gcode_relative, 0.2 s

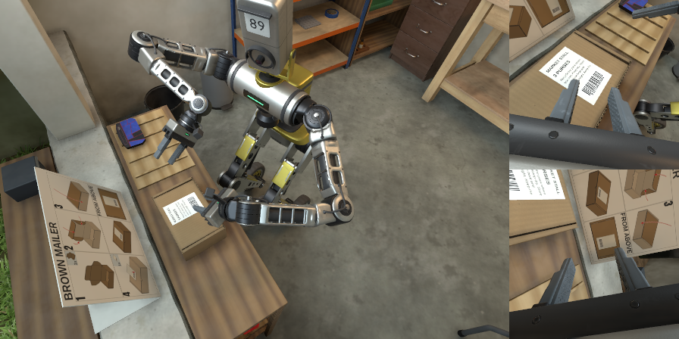R 462 -87 909, 85 -1 -53, 52 -18 84, 54. L 483 109 870, 12 -81 -57, -99 -14 0, 40. Base. Camera 722 517 1681, -45 -37 -81, -66 75 2

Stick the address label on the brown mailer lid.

T1 G91 G1 X-0.4 Y0.4 Z-0.5 A0.0 B0.0 C0.0 S60.2
T2 G91 G1 X1.8 Y30.8 Z20.5 A-0.2 B0.4 C2.7 S60.0
